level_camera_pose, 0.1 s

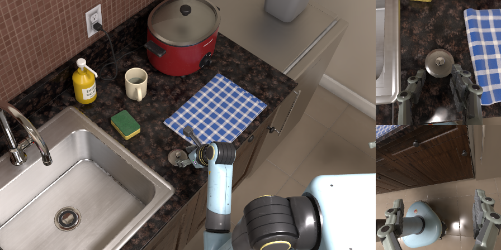R 783 1305 888, -72 67 21, 57 39 72, 104. L 112 1304 772, -38 83 41, 73 0 69, 44. Camera 2266, 8 82 57, 100 -9 0
R696826472428567521557539572104 L528826443462583541573500569044

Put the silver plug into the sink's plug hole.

L524828448461582542573500569044
